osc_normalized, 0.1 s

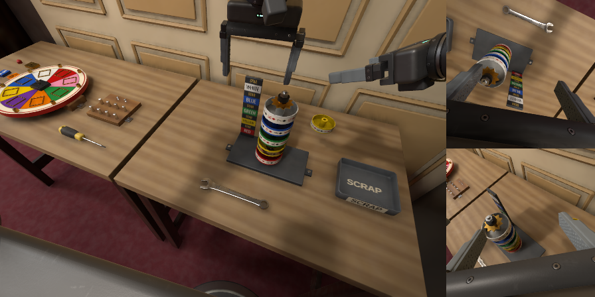R 567 -140 349, 59 58 -57, 70 -72 -1, 110. L 505 53 348, 0 0 -100, 0 100 0, 110. Base. Head 15 50. Camera 125 18 567, 62 17 -77, 26 -97 0

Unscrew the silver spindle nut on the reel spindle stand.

[0.000, 0.000, 0.000, 0.000, 0.000, 0.000, -1.00, 0.000, 0.000, 0.000, 0.000, 0.000, 0.000, -1.00, -0.013, 0.000, -0.078, 0.000, 0.000]
